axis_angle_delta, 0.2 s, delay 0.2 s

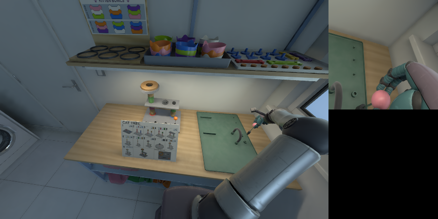R 590 -439 239, 1 0 -100, 85 -52 1, 26, tips 15 27 124, 24 68 125, 6 68 124, -10 43 56, -22 42 51. Base. Camera 24 160 865, 72 8 -69, 11 -99 0

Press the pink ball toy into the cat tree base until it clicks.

position: -0.5 12.8 2.6; rotation: 0.08 0.01 1.00 5.3; gripper: 1.1; thumb: 0.3 2.9 -1.1; index: -0.2 -1.6 -0.5; middle: -0.1 -1.5 -0.6; ring: 0.0 0.0 0.0; little: 0.1 -0.1 0.1
base: 0.0 0.0 0.0
